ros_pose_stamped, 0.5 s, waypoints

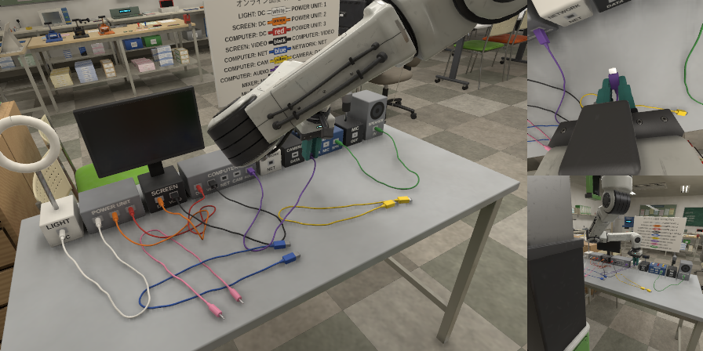R 719 -24 919, 21 -2 -98, -12 -99 0, 16. Base. Camera 38 461 1371, 76 -37 -53, -48 -88 -7
pose: {position: {x: 0.7190, y: -0.0238, z: 0.9185}, orientation: {x: 0.993, y: -0.058, z: 0.107, w: 0.005}}
gripper: {position: 0.0159}
base: {forward: 0.0000, left: 0.0000, turn_left: 0.000}

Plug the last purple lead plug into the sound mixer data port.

pose: {position: {x: 0.7958, y: -0.1383, z: 0.8794}, orientation: {x: 0.994, y: -0.008, z: 0.112, w: 0.002}}
gripper: {position: 0.0000}
base: {forward: 0.0000, left: -0.0002, turn_left: 0.000}
